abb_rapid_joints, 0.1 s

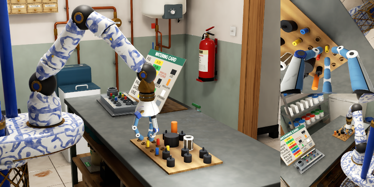R joints 40 30 -4 105 4 45 -149, 393 -310 57, 0 1 -100, -23 97 1, 28, tips 0 -22 147, 19 11 147, -19 11 146. Torso joints 540. Base. Camera -233 -1672 620, 39 89 -25, 91 -41 -2
MoveAbsJ [39.9,30.4,-4.2,104.9,3.6,44.9,-149.2], vmax, fine, tool0;
g_MoveTo 28.5;
Set_thumb [0.0,-22.4,146.5];
Set_index [19.2,11.0,146.9];
Set_middle [-19.3,11.2,146.4];
Set_torso [540.1];
Set_base [0.0,0.0,0.0];

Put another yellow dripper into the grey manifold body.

MoveAbsJ [39.9,31.4,-4.1,104.9,3.6,43.9,-149.1], vmax, fine, tool0;
g_MoveTo 22.5;
Set_thumb [0.0,-18.4,146.5];
Set_index [15.2,8.5,146.9];
Set_middle [-16.3,9.7,146.4];
Set_base [0.1,0.0,0.0];
